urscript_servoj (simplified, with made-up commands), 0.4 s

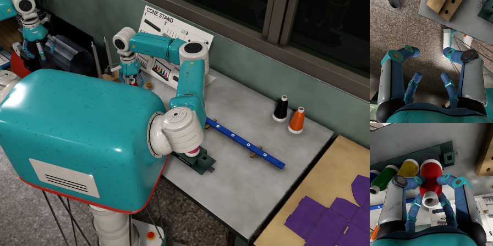R joints 92 12 -77 75 -90 86 -105, 424 62 197, 0 -1 -100, 99 11 0, 32, tips 0 -23 122, 22 0 123, 0 22 122, -25 0 122. L joints 68 95 -51 119 -73 95 -5, 360 394 325, 1 0 -100, 66 -75 0, 58, tips 0 35 123, 35 0 123, 0 -36 123, -36 0 123. Torso joints 502. Base. Camera -545 -482 1116, 65 22 -72, 31 -95 -1
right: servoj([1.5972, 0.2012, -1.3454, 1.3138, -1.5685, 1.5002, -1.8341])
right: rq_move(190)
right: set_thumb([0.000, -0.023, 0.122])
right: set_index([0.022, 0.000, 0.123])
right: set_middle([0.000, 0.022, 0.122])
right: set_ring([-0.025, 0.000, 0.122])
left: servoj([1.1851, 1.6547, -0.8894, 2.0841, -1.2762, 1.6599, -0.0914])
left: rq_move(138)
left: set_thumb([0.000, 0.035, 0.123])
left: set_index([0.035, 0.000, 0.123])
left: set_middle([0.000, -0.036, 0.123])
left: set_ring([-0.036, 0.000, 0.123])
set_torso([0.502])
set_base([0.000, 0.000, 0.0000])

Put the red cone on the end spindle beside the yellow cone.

right: servoj([1.5125, 0.1628, -1.4170, 1.2845, -1.6371, 1.4173, -1.8392])
right: rq_move(221)
right: set_thumb([0.000, 0.006, 0.104])
right: set_index([-0.019, 0.000, 0.090])
right: set_middle([0.000, -0.016, 0.093])
right: set_ring([0.017, 0.000, 0.092])
left: set_thumb([0.000, 0.036, 0.123])
left: set_index([0.036, 0.000, 0.123])
